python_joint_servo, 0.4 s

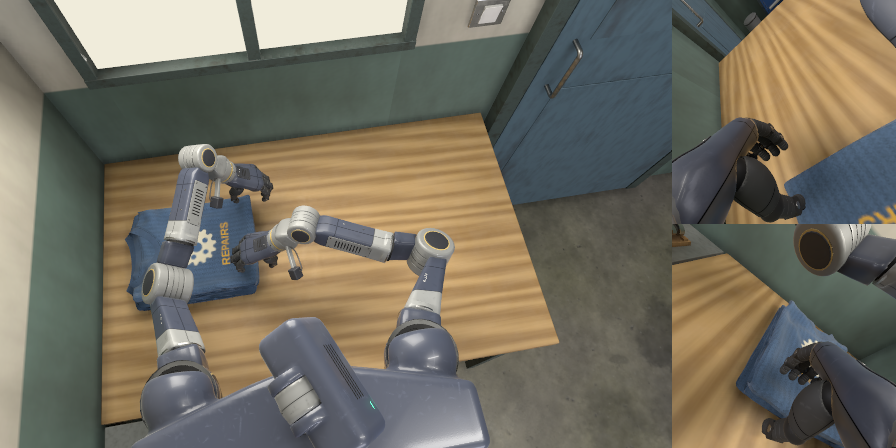R joints 21 64 -83 91 81 -58 -25, 415 88 96, 0 10 -99, 3 99 10, 61, tips 15 9 125, 21 85 126, 4 85 125, -13 85 121, -28 86 109. L joints 11 68 -44 42 69 -88 -69, 613 84 96, 0 11 -99, -3 99 11, 60, tips 15 -9 124, 21 -85 125, 4 -84 125, -13 -85 122, -27 -87 109. Torso joints 520. Base. Camera -5 -27 1314, 38 -8 -92, -17 -98 2
right.servo_j([0.371, 1.116, -1.445, 1.595, 1.412, -1.004, -0.443])
right.gripper.move(0.061)
right.move_thumb(0.015, 0.009, 0.125)
right.move_index(0.021, 0.085, 0.126)
right.move_middle(0.004, 0.085, 0.125)
right.move_ring(-0.013, 0.085, 0.121)
right.move_little(-0.028, 0.086, 0.109)
left.servo_j([0.188, 1.179, -0.768, 0.738, 1.205, -1.540, -1.200])
left.gripper.move(0.060)
left.move_thumb(0.015, -0.009, 0.124)
left.move_index(0.021, -0.085, 0.125)
left.move_middle(0.004, -0.084, 0.125)
left.move_ring(-0.013, -0.085, 0.122)
left.move_little(-0.027, -0.087, 0.109)
torso.move(0.520)
base.move(0.000, 0.000, 0.000)

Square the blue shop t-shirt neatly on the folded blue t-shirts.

right.servo_j([0.390, 1.163, -1.420, 1.684, 1.366, -1.041, -0.260])
right.move_index(0.021, 0.085, 0.125)
right.move_ring(-0.013, 0.084, 0.122)
right.move_little(-0.028, 0.086, 0.110)
left.servo_j([0.224, 1.232, -0.781, 0.770, 1.238, -1.592, -1.165])
left.move_index(0.021, -0.084, 0.125)
left.move_middle(0.005, -0.085, 0.125)
torso.move(0.519)
